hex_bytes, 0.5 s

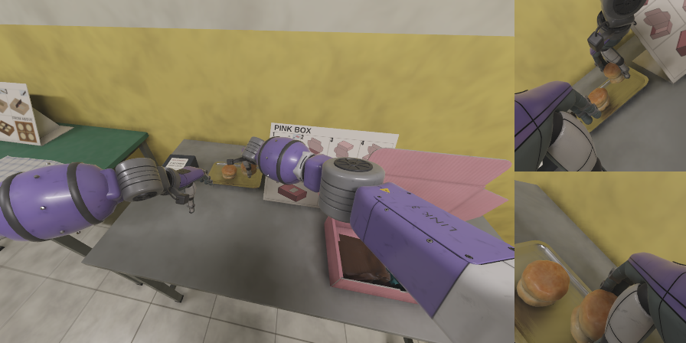R -40 512 536, -1 99 11, -17 -11 98, 59, tips 15 7 124, 21 80 126, 4 81 125, -12 76 122. L -178 439 336, 3 100 6, -30 7 -95, 93, tips 15 8 124, 21 -100 126, 4 -101 126, -13 -101 122. Base. Head 0 45. Camera 580, 0 71 71, 100 0 0

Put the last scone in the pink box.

7CF3AA5BE82B8226BA8CE80080080080080080080080080080080080073F2AE9437CB7FA84607E800800800800800800800800800800800800800800800800800
